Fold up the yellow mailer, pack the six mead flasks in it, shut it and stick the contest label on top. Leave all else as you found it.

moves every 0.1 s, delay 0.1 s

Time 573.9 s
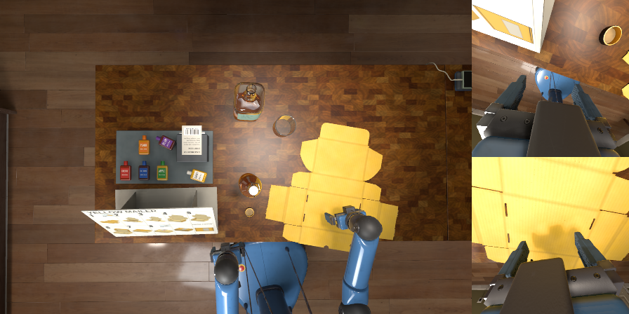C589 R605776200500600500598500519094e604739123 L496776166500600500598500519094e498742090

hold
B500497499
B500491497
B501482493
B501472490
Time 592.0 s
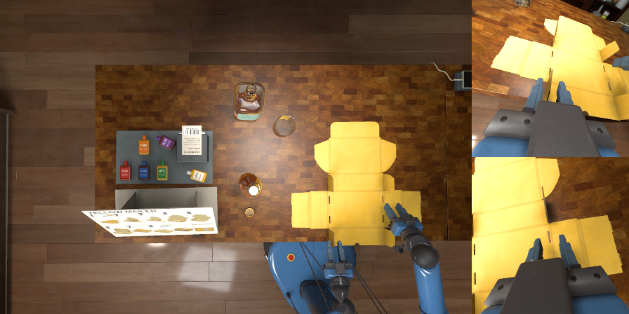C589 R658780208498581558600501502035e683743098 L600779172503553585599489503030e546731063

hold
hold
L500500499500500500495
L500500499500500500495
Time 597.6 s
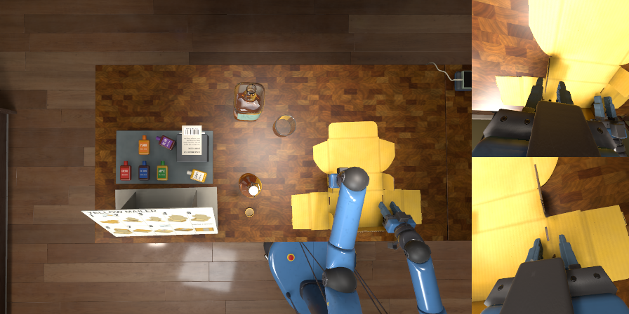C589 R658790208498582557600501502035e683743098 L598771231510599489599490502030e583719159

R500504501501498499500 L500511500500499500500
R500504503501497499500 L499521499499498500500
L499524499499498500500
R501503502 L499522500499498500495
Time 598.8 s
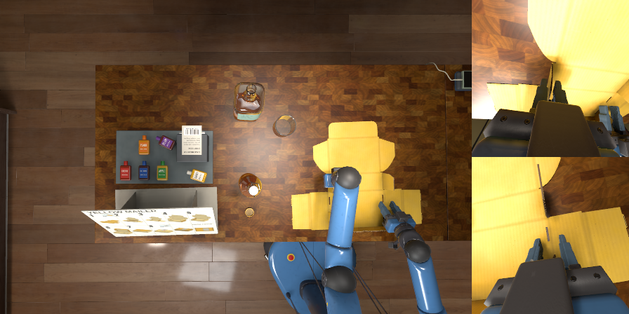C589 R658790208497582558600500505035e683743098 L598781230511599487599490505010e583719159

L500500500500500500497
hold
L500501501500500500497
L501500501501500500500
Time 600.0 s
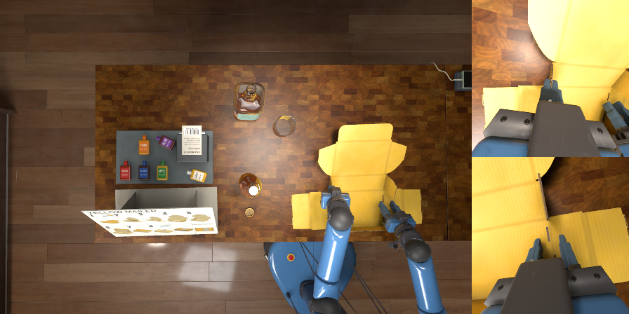C589 R658790209497582557600500505035e683743099 L597778224521591535598480494002e579738128

L498502488521504494500
L499504488521504497500
L500505488521503499500
L500507488520501500500
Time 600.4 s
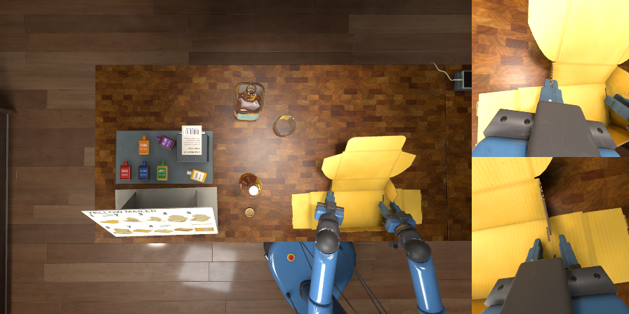C589 R658790209497582557600500505035e683743099 L596777219530572562595478480002e576743106

L500509487515501502500
L500512486508502505500
L501516483497504510500
L501520480487505514500
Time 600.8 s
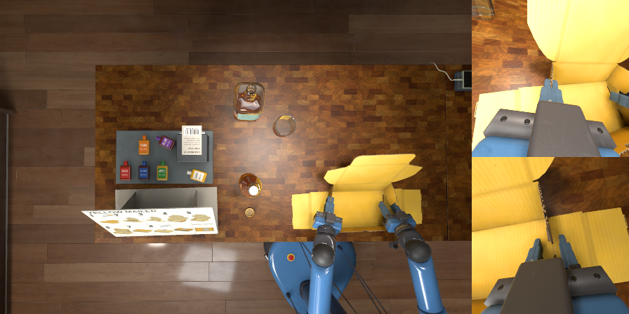C589 R658790209497582557600500505035e683743099 L596778214529557577596487474003e576743090

L501522481484505516505
L500520486486504515505
L500515492490502510505
L500510496
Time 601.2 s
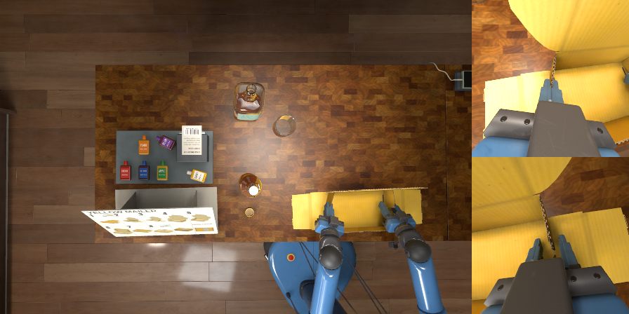C589 R658790208497582557600500505035e683743099 L596783207520573566596499472003e575743090

hold
hold
hold
hold
R501504501501500500465 L500506501498501502490
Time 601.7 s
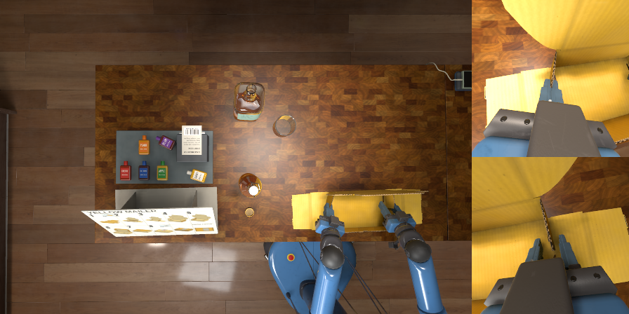C589 R658790208497582557600500505035e683743099 L596784207519575564596500472003e575743091

hold
hold
hold
hold
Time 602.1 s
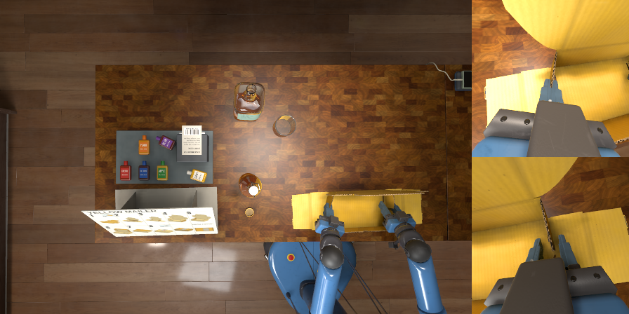C589 R658790209497582558600500505034e683743099 L596784207519575564596500471002e575743091

hold
R501504500
hold
L501506500498501502514
L501506501498501502512
hold
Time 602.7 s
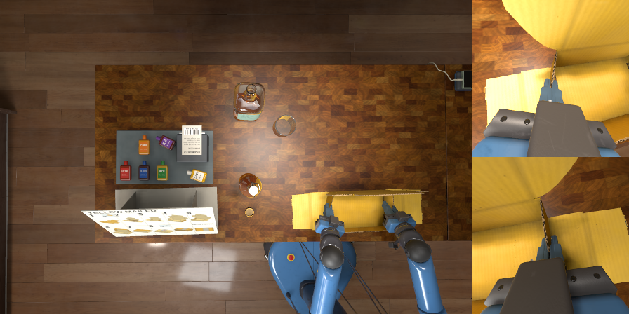C589 R658790209497582558600500505006e683743099 L596784207519575564596500471002e575743091

hold
hold
L500505501498500501497
hold
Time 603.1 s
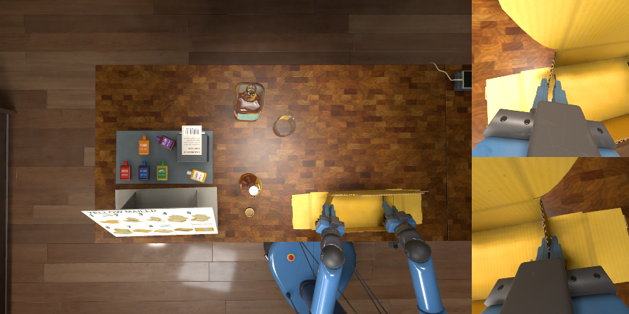C589 R658790209497582558600500505006e683743099 L596784207518575563596501471013e575743091

L500505501499500500500
L503505501497494500500
L509504501492482500500
L514500502490473500500
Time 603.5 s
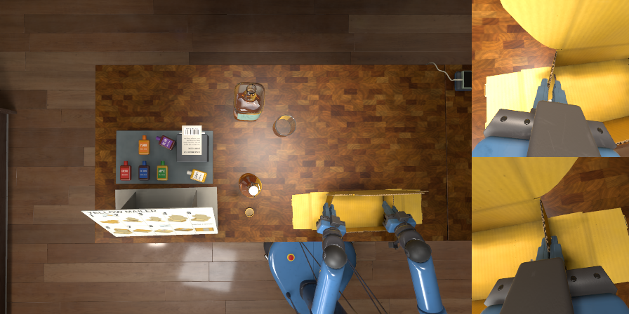C589 R658790209497582558600500505006e683743099 L597784206513577562598500478013e575743091

L515495501490469501504
L512486499491474501500
L507474495495487500500
L500469493498497500527
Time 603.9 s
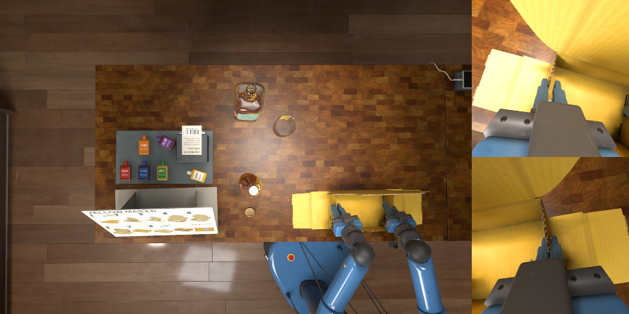C589 R658790208497582558600500505006e683743098 L602779206491585552599500517013e578743102

L490474494497501500500
L473484495491502499500
L447497495483503499500
R500504501501500501500 L433506494479504499500
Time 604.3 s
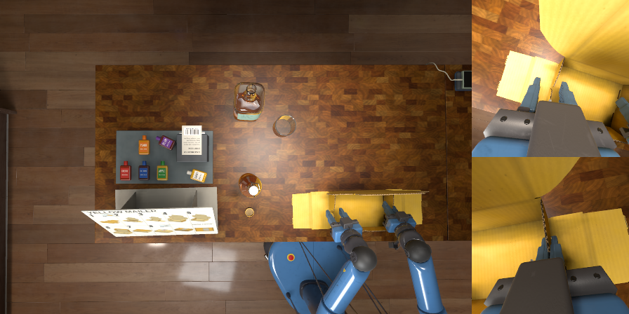C589 R658790208497582558600500505006e683743099 L594770203492590543599501516040e578743104

R500503501501500502500 L434509494479504499500
L440514494481504499500
R501502501500500503500 L445524494483504499500
L453530495485503499500
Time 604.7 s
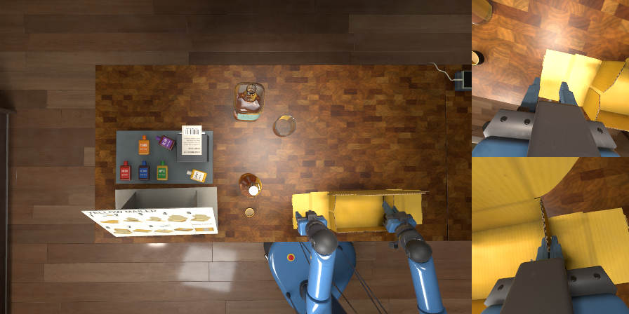C589 R658790208496582558600501505006e683743098 L565775199497599515600502509040e575742114

R501501500501500503500 L465530496489502500500
R500501500 L478527497493501501500
L492522499
L501518500
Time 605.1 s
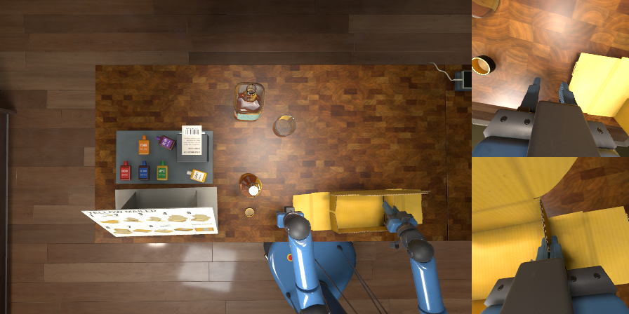C589 R658790209494582557600504505006e683743098 L552788198498600500600502506040e571740120

L505514500
L508509500500500500500
L510504500500500498500
L511499501501500492500
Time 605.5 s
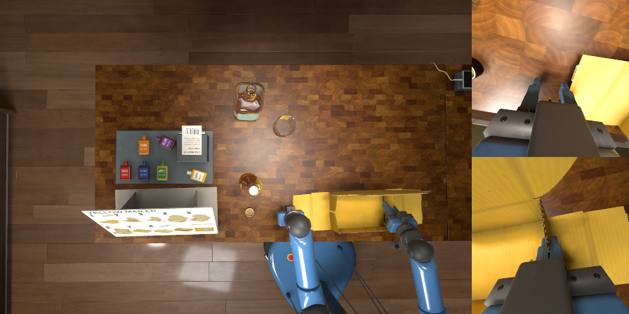C589 R658790209494582557600504505006e683743098 L555793198498600500600502506040e571740120

R500502500501500499500 L511493501501500480500
R499503500501500498500 L513489501501500472500
R498504500501499498500 L516487501501500471500
R498504500501500498500 L520486501501501475500
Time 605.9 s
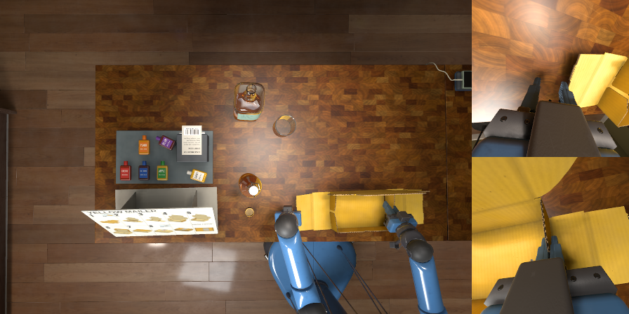C589 R659790209495582558600502505006e683743098 L559790198529596502595471506039e568740121

L522484501501500485500
L524486501
L525493501500500502500
L520504501499500510500
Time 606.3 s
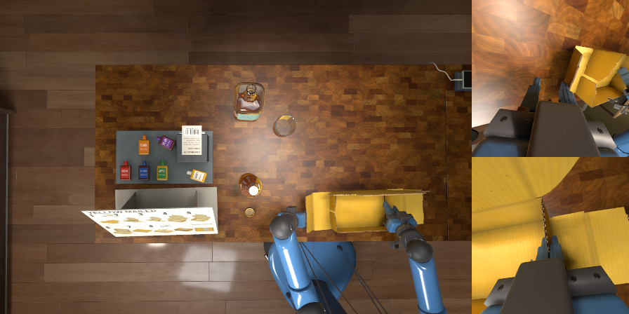C589 R659790209496582558600501505006e683743098 L569783198546589503589454505040e567739122

L510516501499500518500
L503523501499500523500
L501522501499500526500
L502515501499500523500
